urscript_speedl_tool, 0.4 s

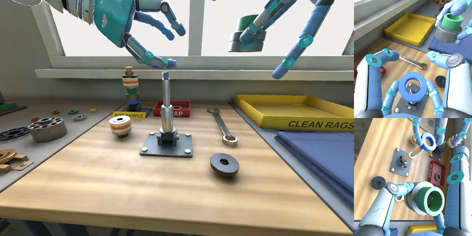R 112 -36 237, -62 71 32, 46 0 89, 47, tips 0 -7 123, 83 0 119, 0 54 123, -76 0 122. L -17 -24 295, 84 41 35, 54 -65 -53, 67, tips 0 38 123, 38 0 123, 0 -42 123, -42 0 124. Base. Camera 211, 0 41 91, 100 0 0

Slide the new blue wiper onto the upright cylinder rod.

speedl(in_tool([0.000, 0.000, 0.000, 0.00, 0.00, 0.00]), a=5) # right
rq_move(189) # right
set_thumb([0.000, 0.000, 0.000]) # right
set_index([0.000, 0.000, 0.000]) # right
set_middle([0.000, 0.000, 0.000]) # right
set_ring([0.000, 0.000, 0.000]) # right
speedl(in_tool([-0.047, -0.040, 0.030, 0.00, 0.01, 0.02]), a=5) # left
rq_move(150) # left
set_thumb([0.000, 0.000, 0.000]) # left
set_index([0.000, 0.000, 0.000]) # left
set_middle([0.000, 0.005, -0.002]) # left
set_ring([0.005, 0.000, -0.003]) # left
set_base([0.000, 0.000, 0.000])
